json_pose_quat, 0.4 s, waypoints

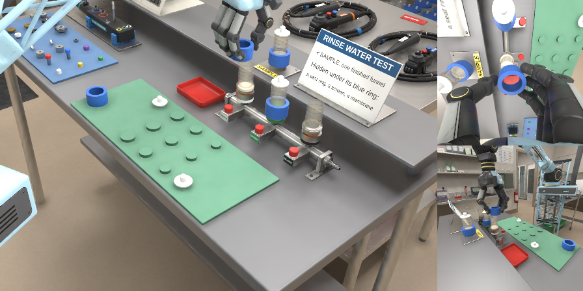R 847 -181 1065, -2 2 -100, -87 49 3, 51, tips 0 -35 175, 30 28 177, 0 39 179, -30 28 177. Camera -231 -595 1626, 73 32 -60, 42 -91 4
{"arm": {"position": [0.847, -0.181, 1.065], "rotation": [0.004, 0.506, -0.862, -0.016], "gripper": 0.051, "thumb": [0.000, -0.035, 0.175], "index": [0.030, 0.028, 0.177], "middle": [0.000, 0.039, 0.179], "ring": [-0.030, 0.028, 0.177]}}

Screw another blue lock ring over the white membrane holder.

{"arm": {"position": [0.850, -0.195, 1.041], "rotation": [0.006, 0.541, -0.841, -0.014], "gripper": 0.037, "thumb": [0.000, -0.028, 0.174], "index": [0.030, 0.029, 0.177], "middle": [0.000, 0.026, 0.177]}}
